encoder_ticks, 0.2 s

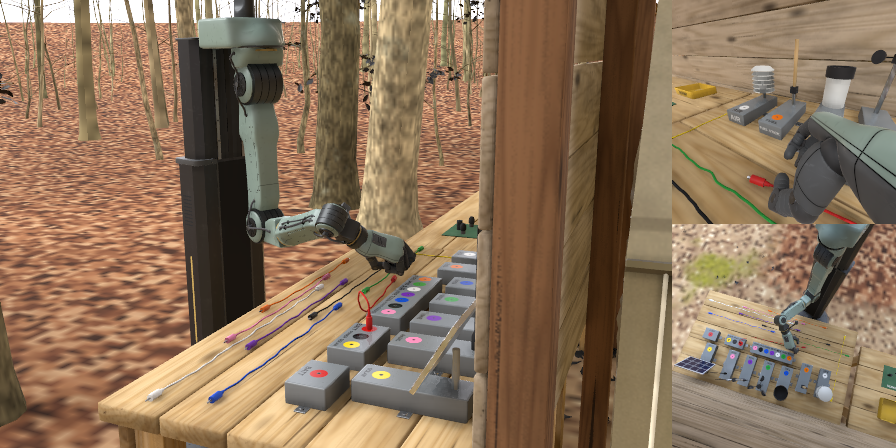R joints 9 -4 113 51 -91 -21, 459 141 51, -24 52 -82, 85 52 8, 13, tips 22 33 129, 23 79 130, 8 52 89, -14 48 80. Torso joints 638. Base. Camera 1702 -1325 625, -69 69 -23, 71 70 -2
2154,2002,3330,2625,1018,1808,13,22,33,129,23,79,130,8,52,89,-14,48,80,638,0,0,2048

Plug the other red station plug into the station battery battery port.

2149,1998,3328,2624,1024,1804,13,22,34,129,23,80,130,8,52,89,-14,48,80,638,0,0,2048
